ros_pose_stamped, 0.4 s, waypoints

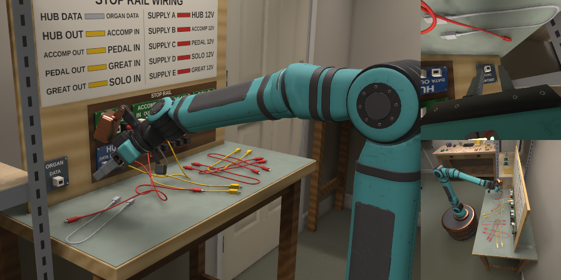R 728 -57 971, 71 31 -64, -41 91 0, 32. Base. Camera -80 788 1374, 49 -83 -27, -86 -51 1
pose: {position: {x: 0.7280, y: -0.0572, z: 0.9708}, orientation: {x: -0.190, y: 0.884, z: 0.087, w: 0.418}}
gripper: {position: 0.0319}
base: {forward: 0.0000, left: 0.0000, turn_left: 0.000}

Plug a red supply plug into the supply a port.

pose: {position: {x: 0.7524, y: 0.0203, z: 0.9134}, orientation: {x: -0.281, y: 0.862, z: 0.133, w: 0.400}}
base: {forward: 0.0002, left: 0.0000, turn_left: 0.000}
